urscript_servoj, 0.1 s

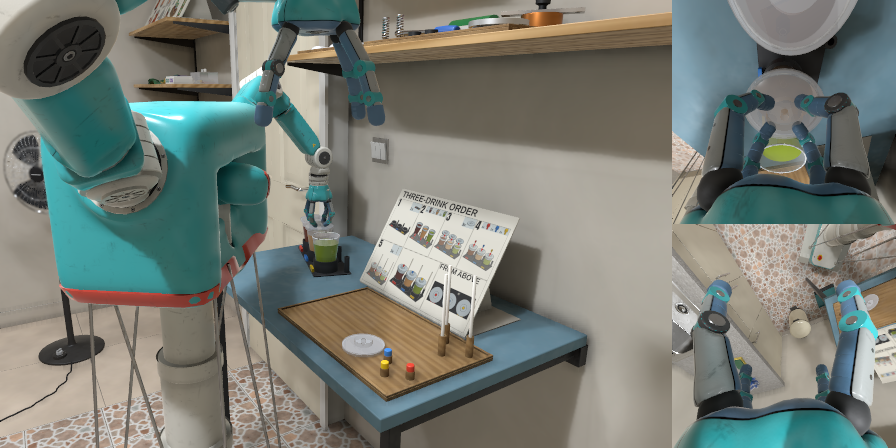R joints 110 92 -64 112 129 -115 -3, 301 -350 527, 0 0 -100, 54 84 0, 126, tips 0 -73 123, 72 0 123, 0 72 123, -72 0 123. L joints 44 116 -103 89 -51 40 27, 159 722 129, 0 1 -100, 41 91 1, 34, tips 0 24 121, 23 0 121, 0 -23 121, -23 0 121. Torso joints 576. Base. Camera 374 -874 549, -10 96 -25, 99 10 0
servoj([1.9242, 1.6080, -1.1193, 1.9604, 2.2500, -2.0060, -0.0475]) # right
rq_move(0) # right
set_thumb([0.000, -0.073, 0.123]) # right
set_index([0.072, 0.000, 0.123]) # right
set_middle([0.000, 0.072, 0.123]) # right
set_ring([-0.072, 0.000, 0.123]) # right
servoj([0.7696, 2.0186, -1.8013, 1.5469, -0.8872, 0.6963, 0.4705]) # left
rq_move(187) # left
set_thumb([0.000, 0.024, 0.121]) # left
set_index([0.023, 0.000, 0.121]) # left
set_middle([0.000, -0.023, 0.121]) # left
set_ring([-0.023, 0.000, 0.121]) # left
set_torso([0.576])
set_base([0.000, 0.000, 0.0000])

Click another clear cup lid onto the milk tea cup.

servoj([1.9286, 1.5957, -1.1197, 1.9575, 2.2512, -2.0071, -0.0368]) # right
servoj([0.7577, 1.9797, -1.8205, 1.5200, -0.8604, 0.6685, 0.4504]) # left
rq_move(217) # left
set_thumb([0.000, 0.004, 0.111]) # left
set_index([-0.003, 0.006, 0.106]) # left
set_middle([0.001, 0.001, 0.108]) # left
set_ring([0.002, 0.006, 0.107]) # left
